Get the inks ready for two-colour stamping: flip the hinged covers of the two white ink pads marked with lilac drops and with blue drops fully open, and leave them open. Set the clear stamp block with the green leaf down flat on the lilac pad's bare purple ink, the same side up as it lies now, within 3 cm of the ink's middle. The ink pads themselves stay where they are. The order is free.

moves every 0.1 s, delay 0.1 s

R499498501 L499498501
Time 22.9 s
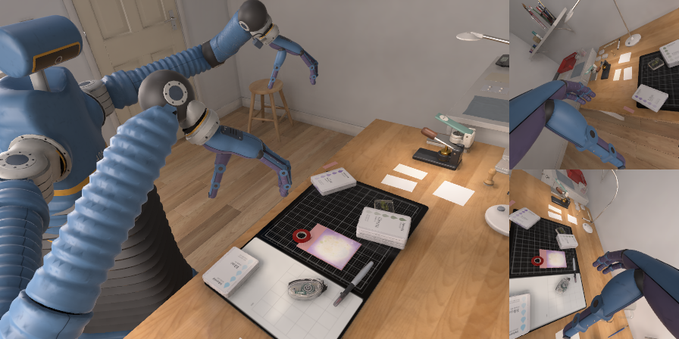C535 R482600380500600500600500504116t515473639i523611642m506611642r489611637e394614298 L517600512500600500400500496116t515527639i523389642m506389642r490388637e443595614

Lm500502500
Li497500500m499521499r500512501
Li494500500m498554482r499551491
Li493500500m500566458r500572464
Lm502548444r502559437
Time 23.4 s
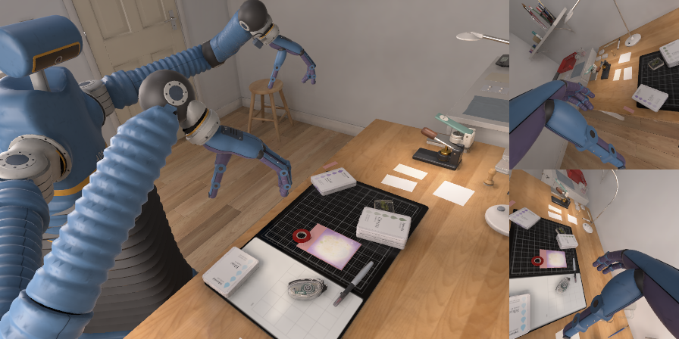C535 R482600380500600500600500504116t515473639i523611642m506611642r489611637e394614298 L517599512500600500400500496095t515527639i517389642m504445622r489442625e443595614

Lr502526446
Lr502505473
Lm500501495r501500492
hold
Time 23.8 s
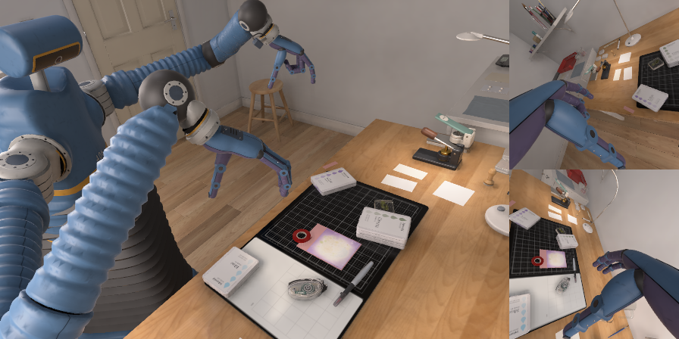C535 R482600380500600500600500504116t515473639i523611642m506611642r489611637e394614298 L517599512500600500400500496085t515527639i515389642m506465583r491469572e443595614

Ri499500500m500498500
Ri497500500m499475498r500488501
Ri495500500m499442479r499450491
Ri494500500m500433453r500428464
Ri495500500m501455450r502440437
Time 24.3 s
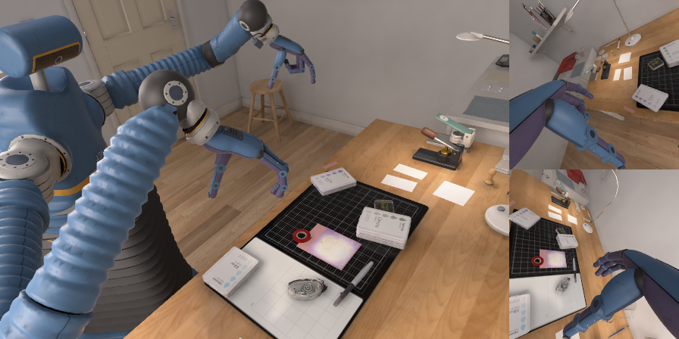C535 R482600380500600500600500504107t515473639i520611642m505579637r489590637e394614298 L517599512500600500400500496085t515527639i515389642m506466581r492468570e443595614

Rm502483464r502473446
hold
Rm500499493
Rm500500497r500500498
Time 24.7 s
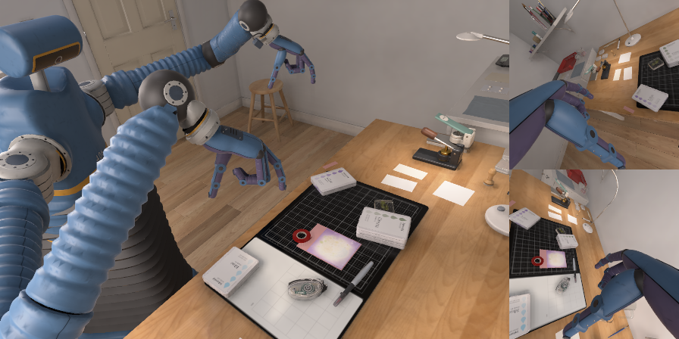C535 R482600380500600500600500504085t515473639i515611642m507534584r491531572e394614298 L517599512500600500400500496085t515527639i515389642m506466581r492468570e443595614

R498496501 L498496501
R498490501e501495501 L498490501e504506494
R498483501500500499500e500488502 L498483501500500499500e505506491
R498476501e500483502 L498477501e504501489
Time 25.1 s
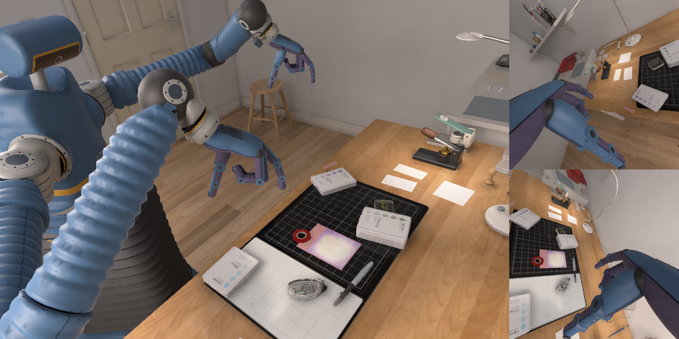C535 R482599380500600500600500504085t515473639i515611642m507534581r491531571e395613298 L517598512500600500400500496085t515527639i515389642m506466581r492468570e444596614

R497473501e501481503 L497473502e503496489
R498473501e501479503 L498473501e503492489
R499476501e500479502 L499476501e501489491
R500477501e500479502 L500478501e501488492
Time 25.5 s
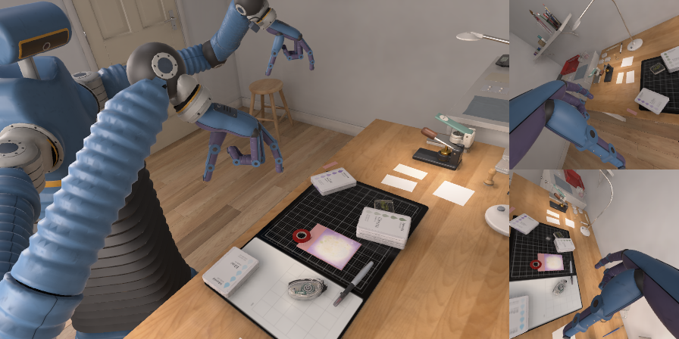C535 R482587380501600500600499504085t515473639i515611642m507534581r491531571e394602299 L516586512501600500400501496085t515527639i515389642m506466581r492468570e444592609

R499478501e499480501 L500479501e500488493
R499478501e499481501 L499480501e500489493
R499478501e499480501 L498479501e500488493
R499477501e500480502 L498477501e500487493
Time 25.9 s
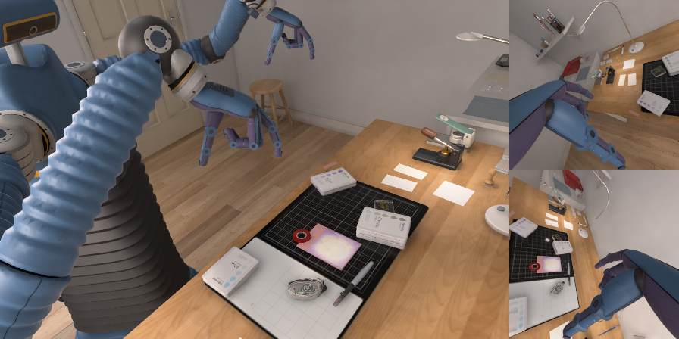C535 R482578380501600500600499504085t515473639i515611642m507534581r491531571e394593299 L517577512500600500400500496085t515527639i515389642m506466581r492468570e444586607

R499478502e499479501 L499478501e500487493
R499477502e499478501 L500477501e501487493
R499480501e499481501 L499481501e501490493
R499481501e500483501 L499483501e501491493
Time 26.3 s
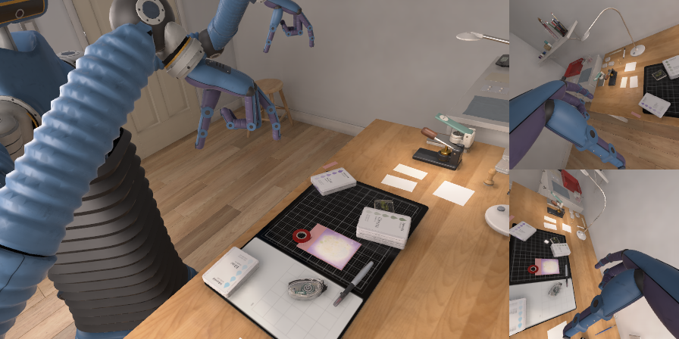C535 R482570380500600500600500504085t515473639i515611642m507534581r491531571e393584300 L517568512500600500400500496085t515527639i515389642m506466581r492468570e444581605

R499482501e500484501 L499483501e501491493
R499482502e500485501 L499482501e501492493
R499481502e501483502 L499482501e502493491
R499482501e500482501 L499483502e501494491
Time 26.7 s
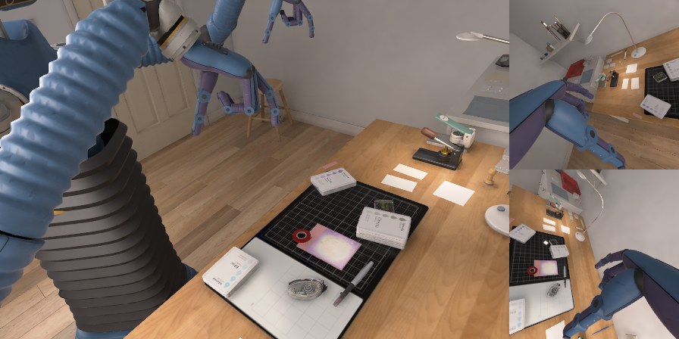C535 R482563380500600500600500504085t515473639i515611642m507534581r491531571e393576300 L517562512500600500400500496085t515527639i515389642m506466581r492468570e444577602

R499487501e496484500 L499488502e501498491
R499493501500500500500e498491500 L499495501500500501500e502503490
R499498501e500498500 Le502507492
hold
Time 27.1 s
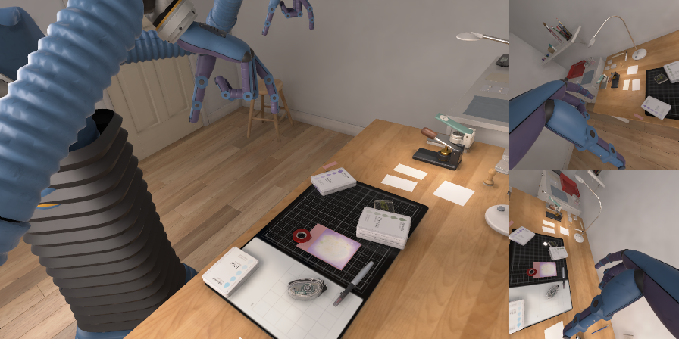C535 R482558380500600500600500504085t515473639i515611642m507534581r491531571e391571300 L517558512500600500400500496085t515527639i515389642m506466581r492468570e444576600

hold
hold
hold
R496506503500501500500t500503501i500497500 L494505493498502501500t500497501i500503500e498495505
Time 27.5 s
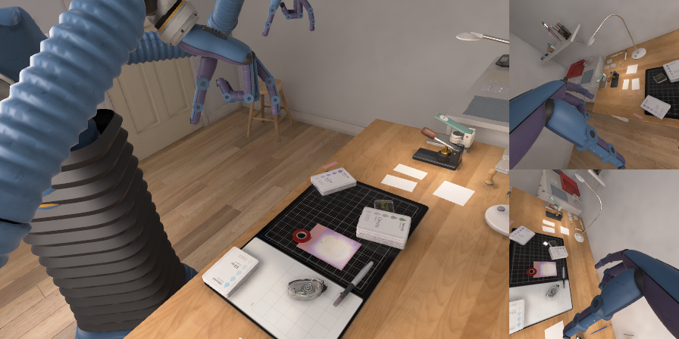C535 R482559380500600500600500504085t515473639i515611642m507534581r491531571e391572300 L517559512499600500400499496085t515527639i515389642m506466581r492468570e444578599

R495516506500503500500t500505502i500495500 L489514483496505502500t500495502i500505500e495488512
R494527508500504500500t500506502i500495500 L485524474494508503500t500494502i500505500e495495510
R493534509501505500500i500499500 L482530468493510504500i500501500e498513500
R492538509501506500500t500509502i500493501m500500498r500500499 L480535464492511505500t500491503i500508502m500500498r500500499e500528492
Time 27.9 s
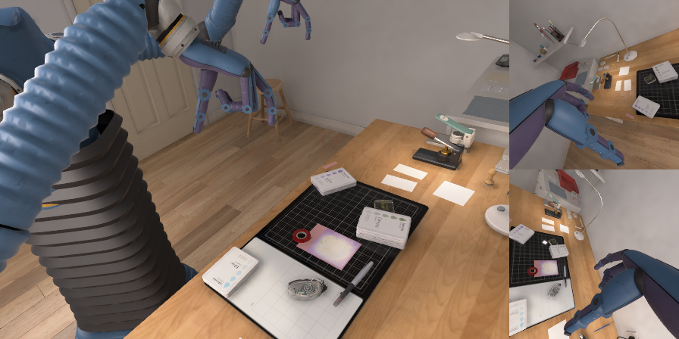C535 R481566382500600500600500500077t515478641i515606642m507534581r491531571e389574299 L513565506497600496400497503077t515522641i515394642m506466581r492468570e443575603

R492538510501506500500t500501500i500498500m500500499r501500500 L480535463492511506500t499500500i500502500m500500499r500501500
R492537510501505500500t500503501i500496500 L480535464492510506500t500497501i500503500r499500500
R492537510501505500500t500496499i500502499m500500501r500500501 L480535464491510505500t500491502i500508501m500500497r500499497
R492538510501506500500i500501500 L480534464491511505500t500502499i500499499m500500501r500500501
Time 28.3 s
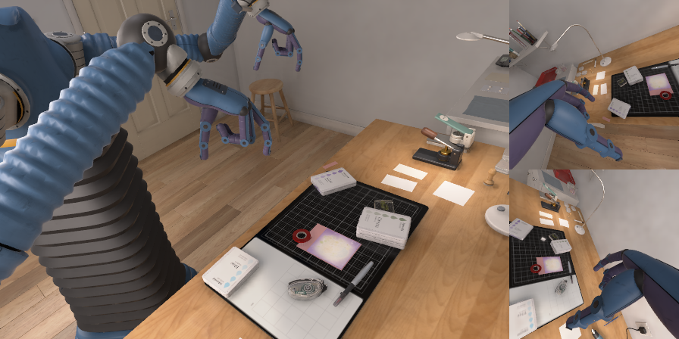C535 R478585386500600502600500491070t515483642i515602642m507534580r492531570e383578296 L504582488486598486403489520070t515517642i515398643m506466580r491469570e442590598

R492538510501506500500 L480534464492511505500i500497499r500500501
R492538510501505500500 L480534464492510505500
R493537510501505499500 L480535464492510505500
R492537510501506499500 L481535464492511505500
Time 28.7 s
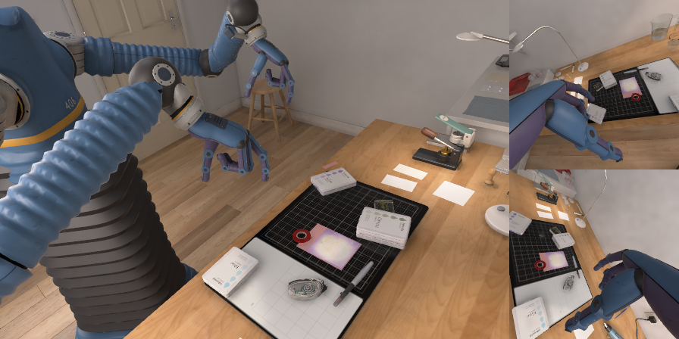C535 R476600390500600503599500484074t515480641i515603642m507534580r491531571e381581296 L496595474477595479407486535073t515519641i515398642m506466580r491468570e441601593

R492538510501506500500 L481536465492511505500
R493538510501506500500 L481537465492511505500e494532482
R493539509500506500500 L482538466492510505500
R493538509500506500500 L482538466492510505500
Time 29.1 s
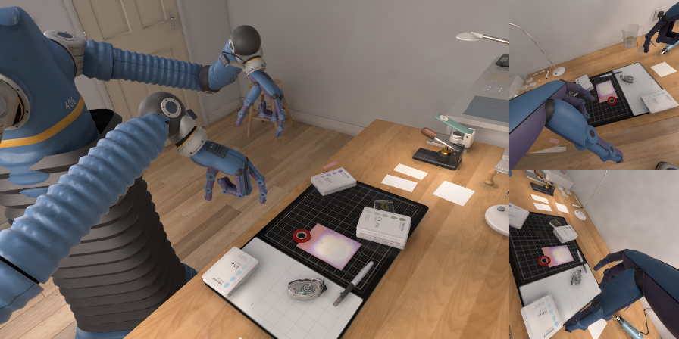C535 R473619394501600505597500475074t515480641i515603642m507534580r491531571e380588297 L486613456465590473417483553074t515520641i515397642m506466581r491468570e438618584

R493538509501505500500 L482538467492510505500
R493538508501505500500 L483540468492510505500
R493539508501505500500 L483542469492510505500
R494538508501506499500 L485544471492511505500
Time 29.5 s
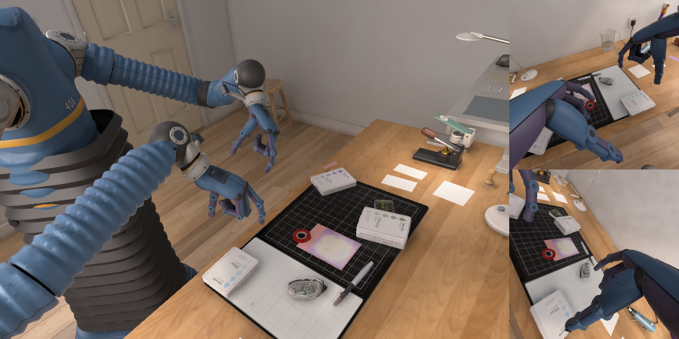C535 R471634397501600506595501468074t515480641i515603642m507534580r491531571e379593298 L479627444455584470426483565074t515520641i515397642m506466581r491468570e435628577

R494539508500506499500 L486546474492511505500
R494539507500506500500 L488549478491510505500
R495539507501505500500 L490551482492510505500
R495536506501505500500 L493549486493509504500
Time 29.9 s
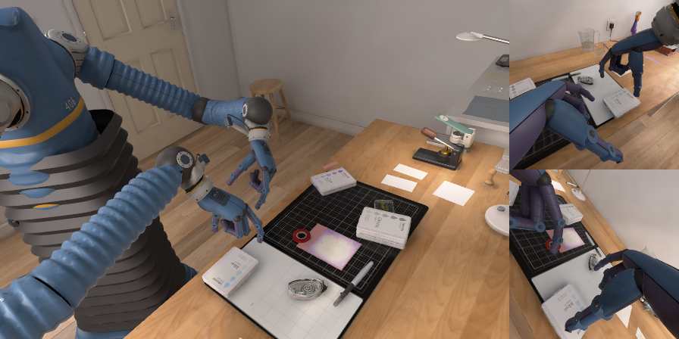C535 R469653400502600507591501459074t515480641i515603642m507534580r491531571e379604302 L472650431442575469440487579074t515520641i515397642m506466581r491468570e426644567

R495533506501505500500 L494545489493508504500
R496526505500504500500 L495536491494507503500
R497519504500503499500 L496526494496505502500
R498510503 L498514497498503501500
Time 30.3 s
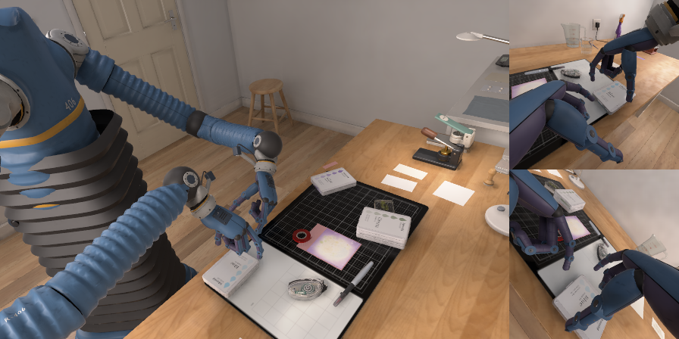C535 R467667402502600508588502453074t515480641i515603642m507534580r491531571e379610304 L470668427435569470450491586074t515520641i515397642m506466581r491468570e421651560

R498503501500501500500 L498506499
R499499501 L499501500
L499499501500500500500
hold
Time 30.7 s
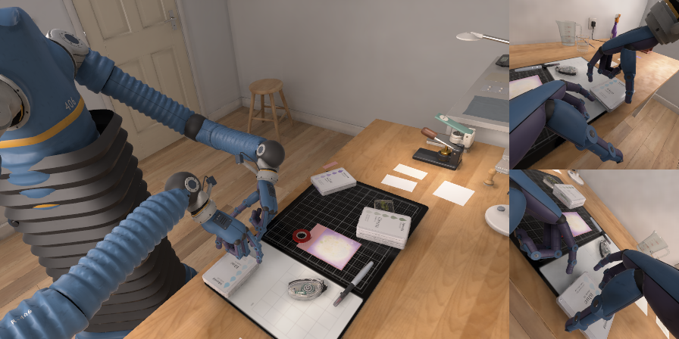C535 R467669402503600508588502452074t515480641i515603642m507534580r491531571e379611304 L469671426433568470452491587074t515520641i515397642m506466581r491468570e421652559

hold
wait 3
R499496501 L499497501
L498496502
R498497501
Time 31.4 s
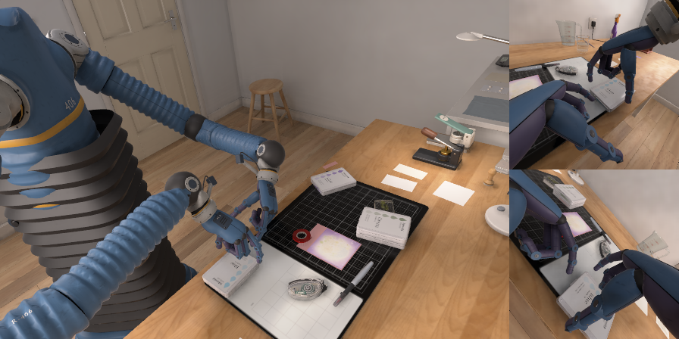C535 R467669402503600508588502452074t515480641i515603642m507534580r491531571e379611304 L469671426433568470452491587074t515520641i515397642m506466581r491468570e421652559

L499498501
R499498501
hold
hold
hold
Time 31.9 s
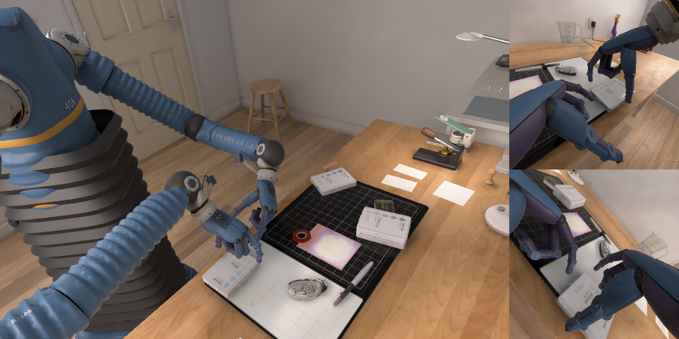C535 R467669403503600508588502452074t515480641i515603642m507534580r491531571e379611304 L469670426433568470452491587074t515520641i515397642m506466581r491468570e421652559

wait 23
R501507501t500502501 L497506497
R503514501500500499500t500506502i500495501m500500499r500500498 L495512494499501500500
R502515500t500501500i500499500m500500501r500500499 L494513493
R500511500t500502500i500497500m499500500 L495509495e499502496
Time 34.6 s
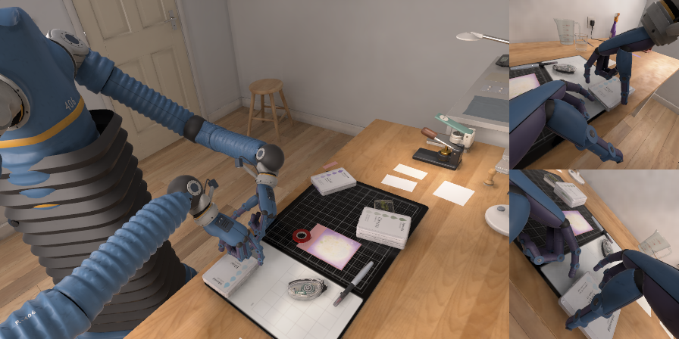C535 R468673402503600508588501452069t515484642i515601643m507534580r491531570e379612305 L468674424433568470453492588074t515520641i515397642m506466581r491468570e420653558

R498506501t500508502i500491501m500500497r500501498 L496504497e500500498
R499502502t500498499i500501499m501500500r500500501 L498501499
Ri500504499m500500501 L498499500
R499499501t500494498i500506499m500500502
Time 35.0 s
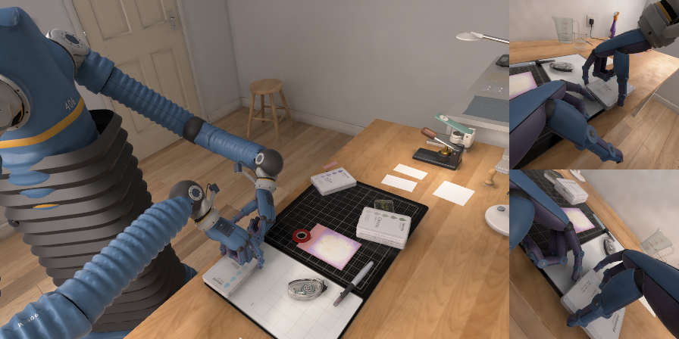C535 R468676403503600508588501452067t515484642i515599643m507534579r491531570e378613305 L467676423433568470453492588074t515520641i515397642m506466581r491468570e419654557

Rt500498500i500502500
hold
Rt500501500
hold
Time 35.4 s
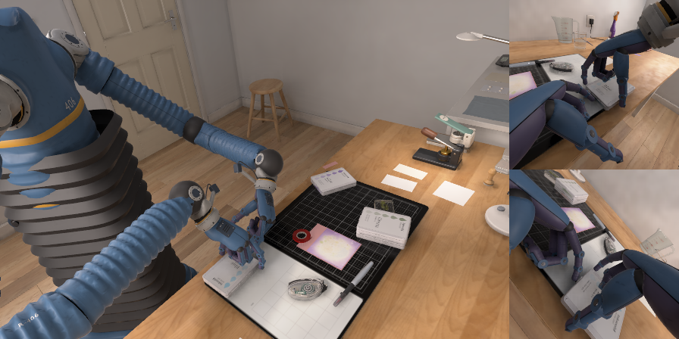C535 R468676402503600508588501452072t515481642i515602642m507534580r491531571e378613305 L467676423433568470453492588074t515520641i515397642m506466581r491468570e419654557

Rt500503500i500496500
Rt500505500i500495500 L498499500500499500500
Rt500505500i500495500
Rt500504500i500495500 L498498500
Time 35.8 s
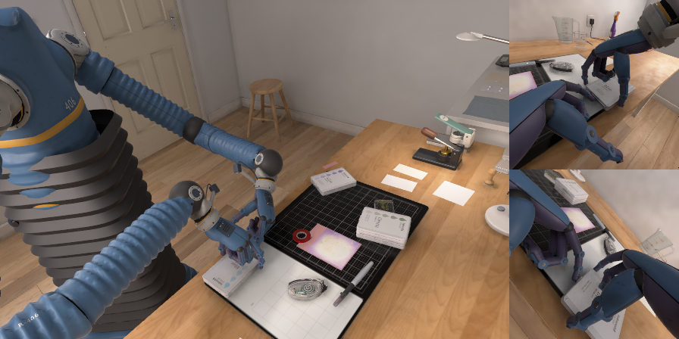C535 R468676402503600508588501452066t515485641i515598642m507534580r491531571e378613305 L467676423433568470452492587074t515520641i515397642m506466581r491468570e419654558

Rt499501502i500495500
Rt499503500i500497500m500500499r500500499 L498498500
Rt500505500i500497500m500500496r500501497
Rt501508501i500495501r500500496 L498498499
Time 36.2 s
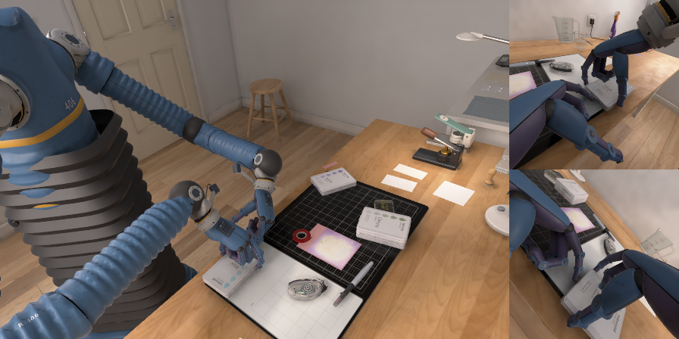C535 R468676402503600508588501452064t515486642i515596642m507534580r491531570e378613305 L466676422433568470452492587074t515520641i515397642m506466581r491468570e419654558

Rt501506501i500495500m500500496r500500496 L498498499
Rm500500497r500501497 L497499499i500499500
R499497501t501505501m500500497r500501498 L497499499
R499495501
